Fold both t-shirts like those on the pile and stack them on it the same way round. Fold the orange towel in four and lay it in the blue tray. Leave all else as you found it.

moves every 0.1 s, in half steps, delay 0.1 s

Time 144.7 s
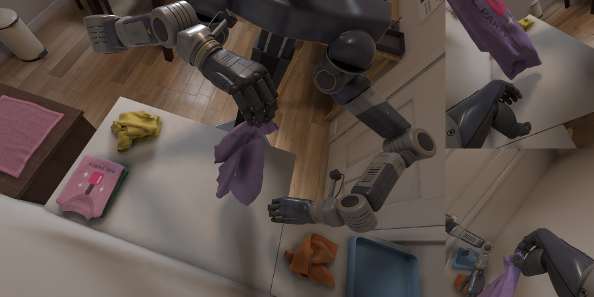C566 R524579305553568450549427453002t516542622i521559625m504560624r487556622l473558610e428605379 L565676274509600498597491478055t515488624i521418625m504418625r487418622l472415609e645628313

R489432497490496492500
R494468500
hold
hold
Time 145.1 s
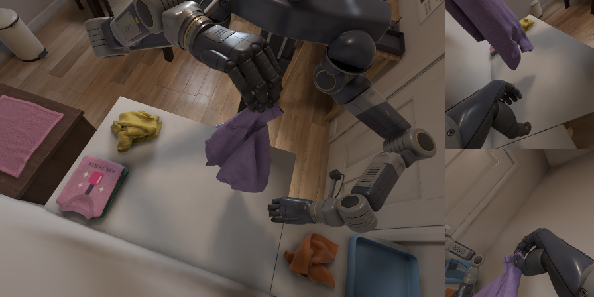C566 R523570304556565449548424457002t516542622i521559625m504560624r487556622l473558610e430604376 L565676274509600498597491478055t515488624i521418625m504418625r487418622l472415609e645628313

hold
hold
hold
hold
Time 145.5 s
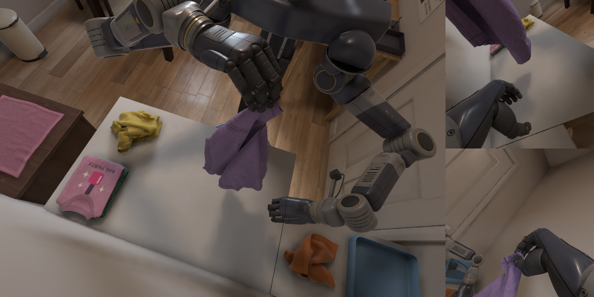C566 R523571304556565448548424457002t516542622i521559625m504560624r487556622l473558610e430604376 L565676274509600498597491478055t515488624i521418625m504418625r487418622l472415609e645628313

hold
hold
hold
hold
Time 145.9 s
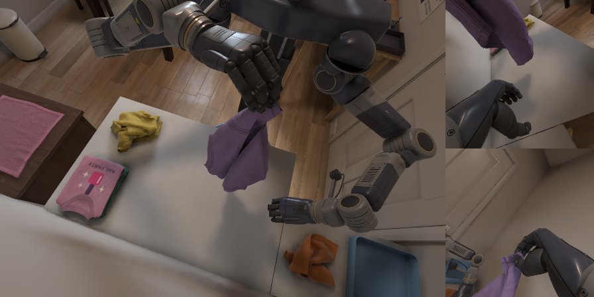C566 R523571304556565448548424456002t516542622i521559625m504560624r487556622l473558610e429604376 L565676274509600498597491478055t515488624i521418625m504418625r487418622l472415609e645628313

R500500503
hold
hold
hold
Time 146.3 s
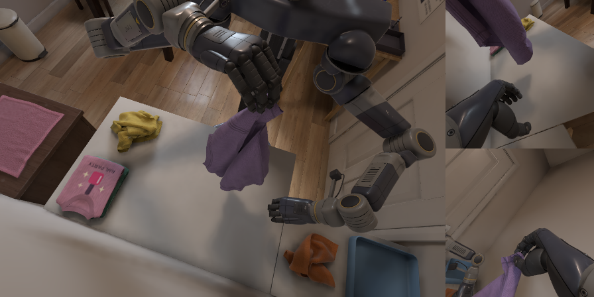C566 R523571304556565448548424456002t516542622i521559625m504560624r487556622l473558610e429605376 L565676274509600498597491478055t515488624i521418625m504418625r487418622l472415609e645628313

hold
hold
hold
hold
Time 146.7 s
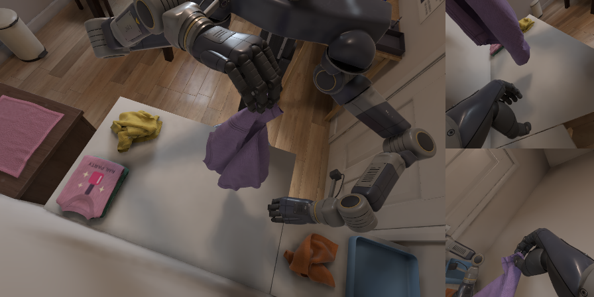C566 R523571304556565448548424456002t516542622i521559625m504560624r487556622l473558610e429605376 L565676274509600498597491478055t515488624i521418625m504418625r487418622l472415609e645628313

hold
hold
hold
hold
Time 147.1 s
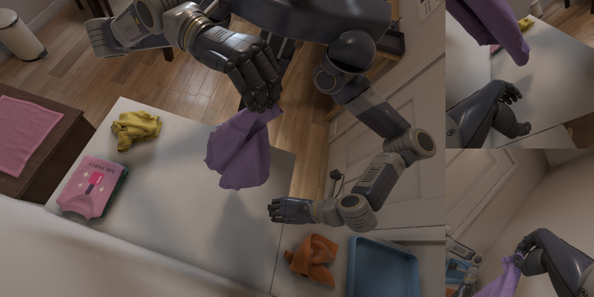C566 R523571304556565448548424456002t516542622i521559625m504560624r487556622l473558610e429604376 L565676274509600498597491478055t515488624i521418625m504418625r487418622l472415609e645628313

hold
L503494503504502513500
L507490505507504526500
L508488506508504533500
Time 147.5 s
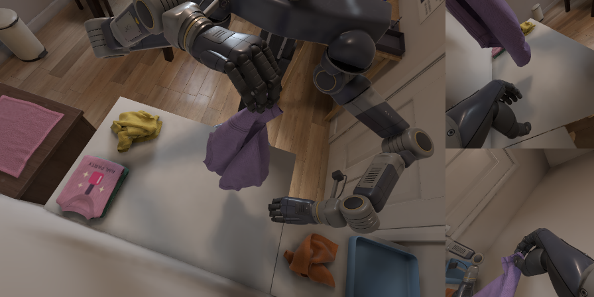C566 R523571304556565448548424456002t516542622i521559625m504560624r487556622l473558610e429604376 L565675274499600501597501477055t515488624i521418625m504418625r487418622l472415609e647632315

R501498504 L510490508508504533500
L508490506510504532500e505536523
L507490505510506532500e501532518
L507492507510506532500
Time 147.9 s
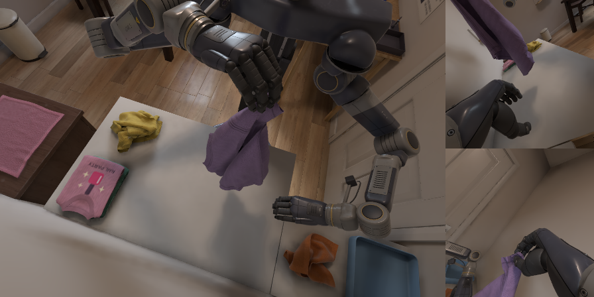C566 R523571305556565448548424456002t516542622i521559625m504560624r487556622l473558610e429604376 L566672275475596508593527474055t515488624i521418625m504418625r487418622l472415609e648641321

L507492507509504530500
L507492507509504530500
L507492507511506530500
L505492506511506530500
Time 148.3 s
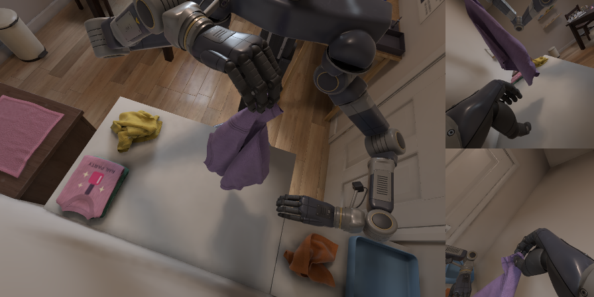C566 R523571305556565448548424456002t516542622i521559625m504560624r487556622l473558610e429604376 L567670277453587516583550474055t515488624i521418625m504418625r487418622l472415609e646649325

L505492506509506530500e487526506
L505492506509504530500e487524506
L505494506510504529500e484524504
L503496506506504519500
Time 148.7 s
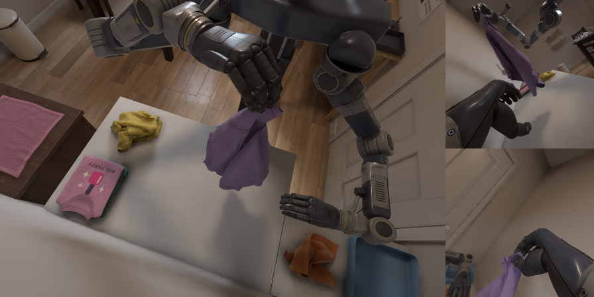C566 R523571304556565448548424456002t516542622i521559625m504560624r487556622l473558610e429604376 L567668278435572523568569475055t515488624i521418625m504418625r487417622l472415609e643655327

hold
hold
hold
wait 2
Re502512490
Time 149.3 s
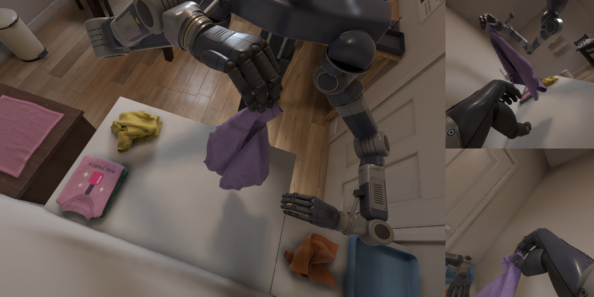C566 R523571304556565448548424456002t516542622i521559625m504560624r487556622l473558610e429604376 L567668278433570525566571475055t515488624i521418625m504418625r487417622l472415609e643656327

Re511532468
Re518548454
Re522548453
R501500499500506500500e519530464 L501500501499500496500
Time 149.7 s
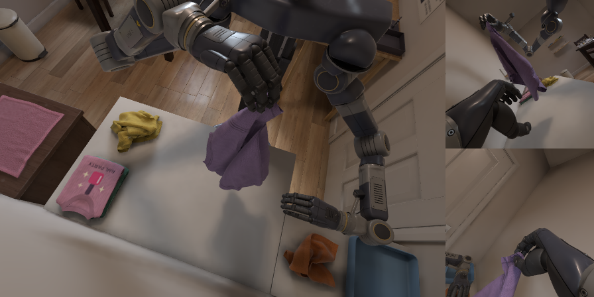C566 R523571304556564448548424457002t516542622i521559625m504560624r487556622l473558610e433613368 L567668278434571525566571475055t515488624i521418625m504418625r487417622l472415609e643655327

R503500489501518501500e511498482 L506500503498500491500
R504498483501526501500e501472499 L508498503495500488500
R504500483501526501500e498456510 L507500502494500487500
R504502483503526500500 L507500502494500487500
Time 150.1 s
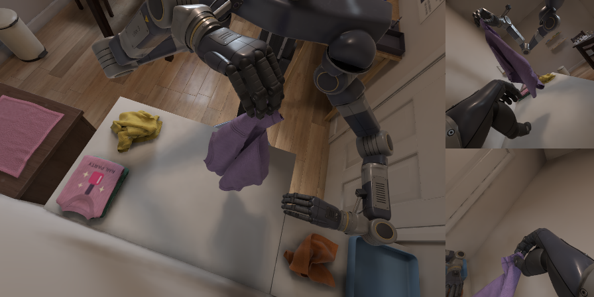C566 R524571300547566441541425448002t516542622i521559625m504560624r487556622l473558610e434608367 L569669278439576522572565473055t515488624i521418625m504418625r487418622l472415609e644654326

R502502482503528500500 L507500502495500488500
R504504483501528501500 L506502500495500488500
R505504485503526503500 L506502500495500488500
R505504485504526502500 L507502502496500487500
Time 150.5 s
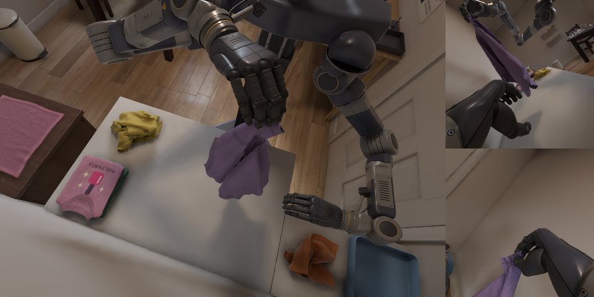C566 R524572296533568434530426439002t516542622i521559625m504560624r487556622l473558610e435598367 L571670277447582519577557471055t515488624i521418625m504418625r487417622l472415609e646651326

R504504483503528500500e527476470 L507500502496500487500
R503506486501528501500e528482466 L507500502494500487500
R503506486501526501500e528482469 L507502502494500487500
R503506486501526501500e537484463 L507502502495500488500
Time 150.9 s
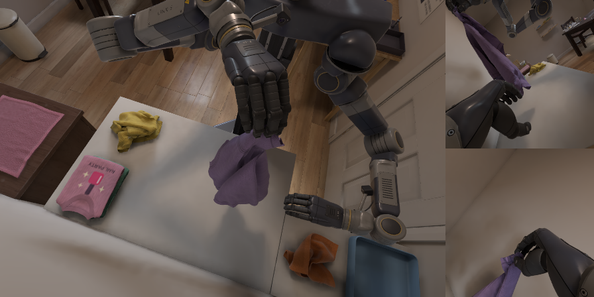C566 R524574291519569430517428433002t516542622i521559625m504560624r487556622l473558610e441593362 L573671277455588516582548469055t515488624i521418625m504418625r487417622l472415609e648648325

R503508489501528501500e540492458 L504500502495500488500
R503508489503528503500e543492458 L504500502496500487500
R503508489504526502500e546494458 L507502502496500487500
R503512489504526502500e547498460 L507502502495500488500
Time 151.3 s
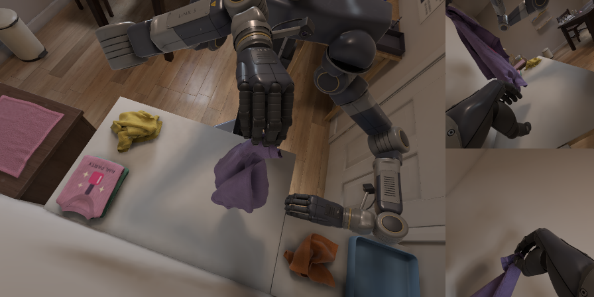C566 R525576288504571430504429429002t516542622i521559625m504560624r487556622l473558610e450591353 L574671277464592514586539468055t515488624i521418625m504418625r487417622l472415609e649645325

R503516489504526499500e545496467 L506502503494500487500
R502518490504526499500e542488475 L506500503494500487500
R502520490504528499500e541482479 L504500502495500488500
R503524492506528500500e540480482 L506502500495500488500
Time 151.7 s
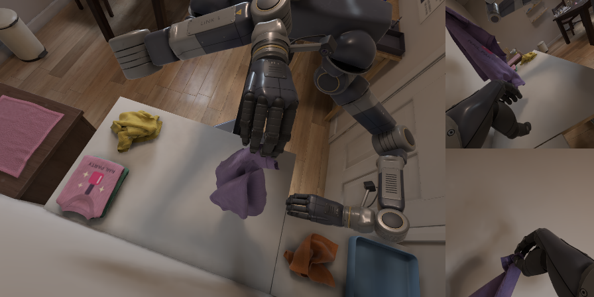C566 R525580285490573433489432428002t516542622i521559625m504560624r487556622l473558610e460589347 L576672276472596510590529467055t515488624i521418625m504418625r487417622l472415609e650642324

R503528492506526500500 L506502500496500487500
R500530492504526499500 L506500503496500487500
R500530492504526499500 L504500504495500488500
R492536500506520500500 L504500502495500491500
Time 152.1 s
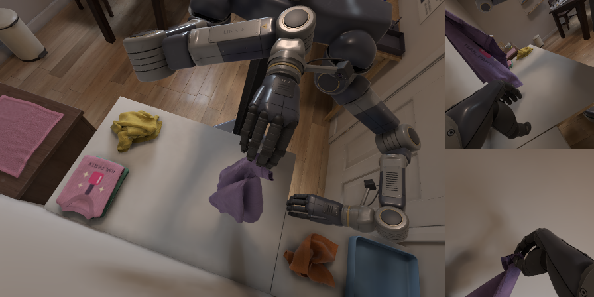C566 R525587282478576439474435429002t516542622i521559625m504560624r487556622l473558610e469587343 L578673276481598507592520466055t515488624i521418625m504418625r487418622l472415609e651639324

R477546510507508499500
R464552517506502497500e461526508
R458554519506500497500e454516518
R461552519506500497500e457518518
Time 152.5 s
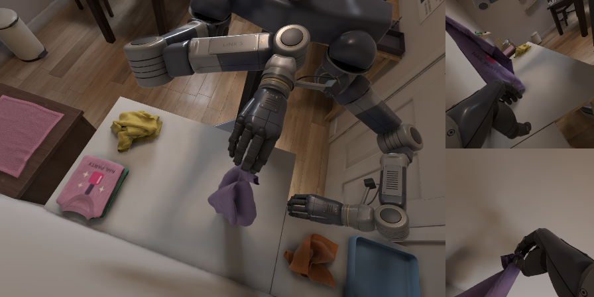C566 R519598285476579443470439427002t516542622i521559624m504560624r487556622l473558610e463591344 L578673276483598506592518466055t515488624i521418625m504418625r487417622l472415609e651638323

R462552518507500496500e458528517
R461550519507500496500e457532518
R458548519509500498500e455530522
R455548519509500498500
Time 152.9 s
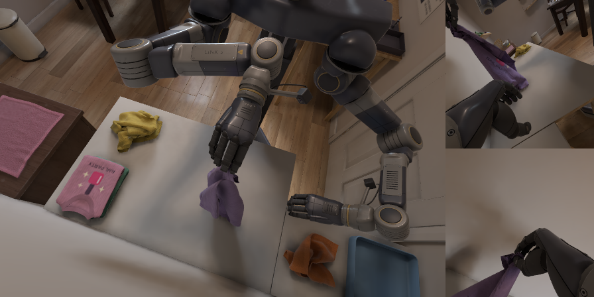C566 R510610288478582448469443424002t516542622i521559624m504560624r487556622l473558610e453597348 L578673276483598506592518466055t515488624i521418625m504418625r487417622l472415609e651638324

R457548521507500496500
R455546522507500496500
R455544522510500496500
R455544522510500496500e456530540
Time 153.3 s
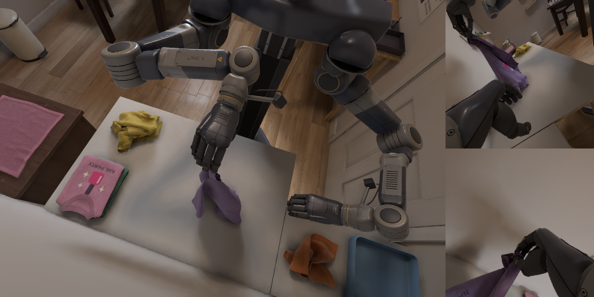C566 R501620292481586453467449420002t516542622i521559624m504560624r487556622l473558610e444605355 L578673276483598506592518465055t515488624i521418625m504418625r487417622l472415609e651639324

R454544521509500498500e457528545
R452544522509500498500e460532548
R452544525507500496500e461536552
R452542525507500496500e464534555
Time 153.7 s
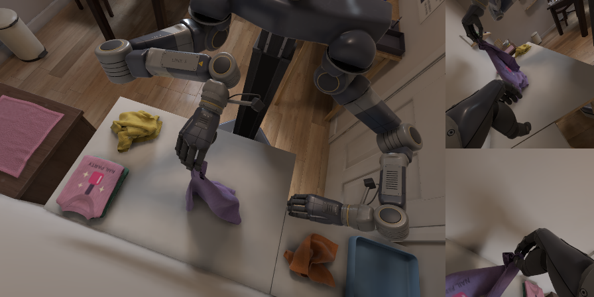C566 R491630297483589458466455417002t516542622i521559624m504560624r487556622l473558610e435612365 L578673276483598506592518465055t515488624i521418625m504418625r487417622l472415609e651638324

R451540523509500498500e466532558
R451540523510500496500e470532560 Le501496499
R451538523507500496500e476540563
R449538525507500496500e480544567
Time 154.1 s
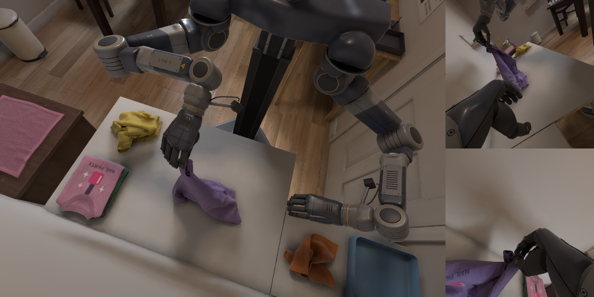C566 R480639302485592464465461415002t516542622i521559624m504560624r487556622l473558610e428620378 L578673276483598506592518465055t515488624i521418625m504418625r487417622l472415609e651638323

R449538525509500498500
R464526520506500497500 L500500503
R484512509
R497502503
